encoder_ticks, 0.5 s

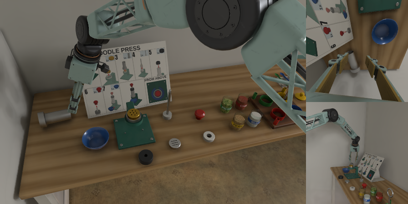R joints -32 60 61 21 45 -59, 920 654 148, 9 35 -93, -98 22 -1, 69. Torso joints 159. Camera 214 533 802, 68 -21 -70, -26 -97 3
1685,2736,2740,2288,2560,1381,69,159

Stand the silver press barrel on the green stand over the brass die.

1677,2814,2647,2375,2523,1047,69,159
